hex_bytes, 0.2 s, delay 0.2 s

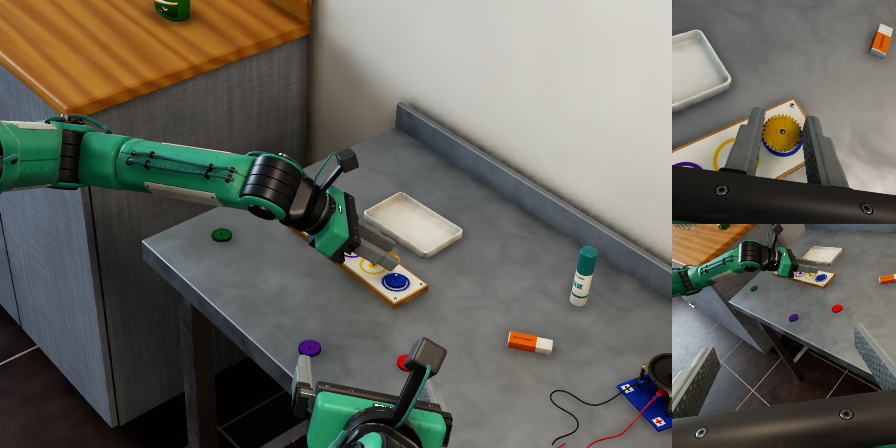R 53 759 746, -5 37 93, 98 20 -3, 110. L 109 1029 1273, 81 59 6, 7 0 -100, 31. Camera 1093, 2 61 79, 100 -3 0

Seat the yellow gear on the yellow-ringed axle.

8018008018018008000007A17A880C81B8007E8CD2
